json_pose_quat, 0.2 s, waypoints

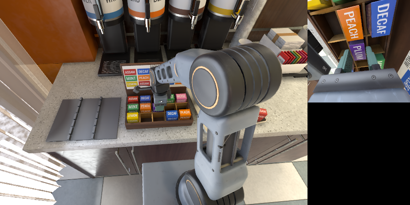R 424 106 82, 0 0 -100, 100 0 0, 38. Base. Head -4 53. Camera 14 161 645, 60 -4 -80, -7 -100 0
{"arm": {"position": [0.424, 0.106, 0.082], "rotation": [0.001, 0.708, 0.706, 0.002], "gripper": 0.038}, "base": [0.000, 0.000, 0.000], "head": [-0.071, 0.925]}

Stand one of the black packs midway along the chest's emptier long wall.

{"arm": {"position": [0.429, 0.082, 0.109], "rotation": [0.002, 0.710, 0.704, -0.001], "gripper": 0.042}, "base": [0.000, 0.000, -0.001]}
